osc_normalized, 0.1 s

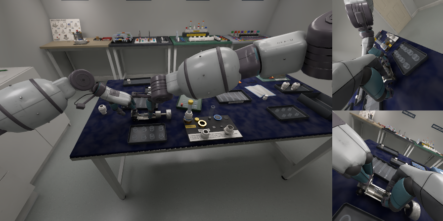R 786 70 40, -1 16 -99, 100 6 0, 12, tips 24 35 153, 23 78 154, 9 56 79. L 767 186 61, 27 -8 -96, -5 99 -10, 18, tips 21 -31 154, 22 -85 155, 8 -54 93. Base. Head -1 40. Camera 255 -2 505, 76 -2 -65, -2 -100 0

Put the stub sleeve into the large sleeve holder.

[0.007, 0.000, 0.005, 0.000, 0.000, 0.000, 1.00, 0.000, 0.000, 0.000, 0.000, 0.000, 0.000, 0.000, 0.000, 0.000, 0.000, 0.000, 0.000, 0.000, 0.000, 0.000, 0.72, 0.000, 0.000, 0.000, 0.000, 0.000, 0.000, 0.000, 0.000, 0.000, 0.000, 0.000, 0.000, 0.000, 0.000]
